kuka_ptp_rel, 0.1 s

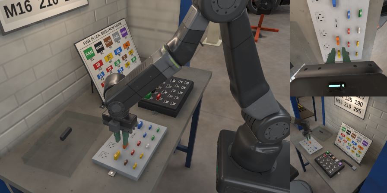R joints -20 38 93 -1 50 -59, 520 100 56, 0 -1 -100, -98 18 0, 21. Torso joints 500. Base. Camera 279 631 653, 23 -79 -58, -96 -27 -1

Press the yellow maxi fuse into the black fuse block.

PTP_REL {A1 -0.85, A2 1.33, A3 -0.32, A4 0.00, A5 -1.01, A6 0.86}
